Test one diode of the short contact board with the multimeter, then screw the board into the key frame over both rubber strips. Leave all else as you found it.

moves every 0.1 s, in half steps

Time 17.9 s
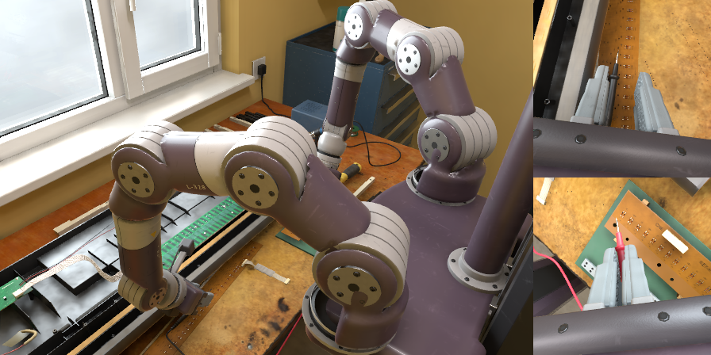C534 R537680472475591466479530593009e558559478 L471687409532575558582509444030e467576370

R522522523
R515514516
R509506509
hold
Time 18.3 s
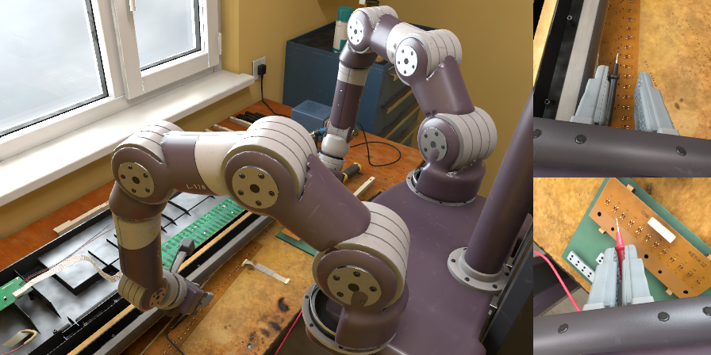C534 R539682476475591466480529593009e560562482 L471687409532575558582509443030e467576370

hold
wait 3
R499498497 L501498498
hold
hold
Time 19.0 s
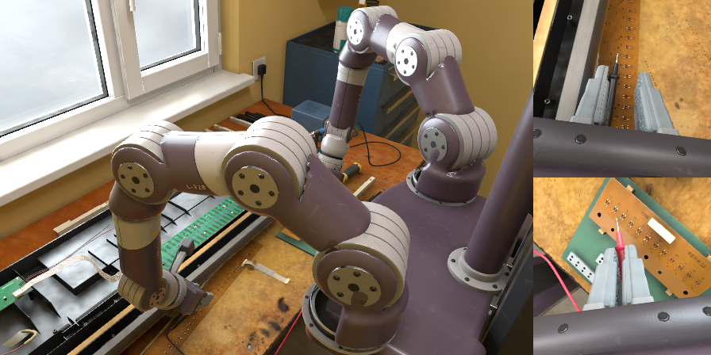C534 R539682475475591466479529593009e560562482 L471687409532575558582509444030e467576370

hold
L501500498500500500489
hold
L498502499
L497506501
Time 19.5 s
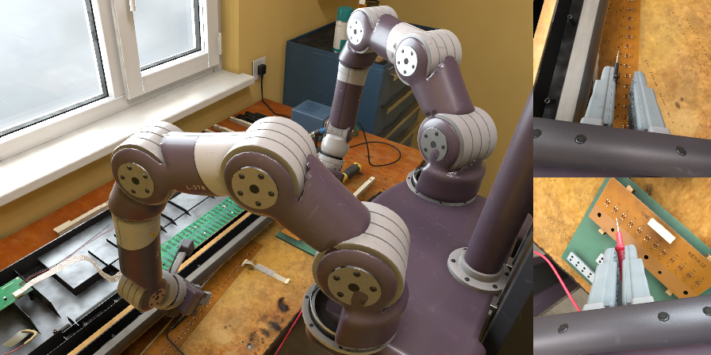C534 R539682475475591466480529593009e560562482 L471687409532575558582508443019e467577370

L497508501
L497508501
L497508501
L497508501
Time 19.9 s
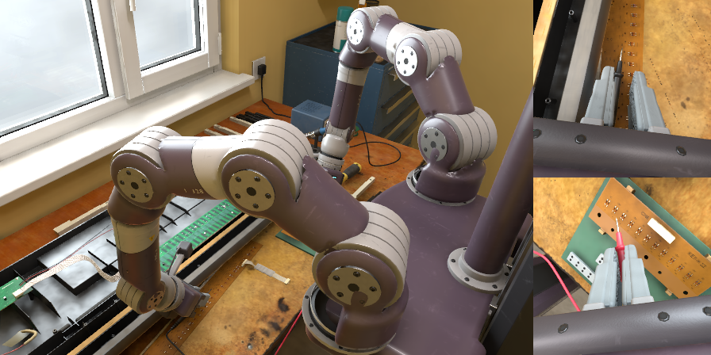C534 R539682475475591466480529593009e560562482 L470689410532575558582508443019e467579370

L497508501
L497508501
L498510499
L499510497
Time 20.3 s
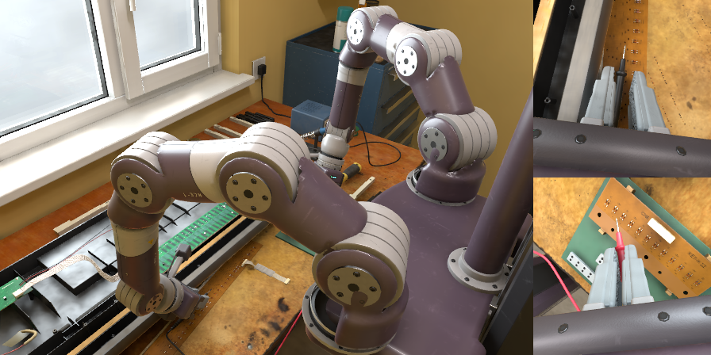C534 R539682475475591466480529593009e560562482 L470691410532575558582508443019e466581370

L501508498
L500508500
L503508499
L501498498
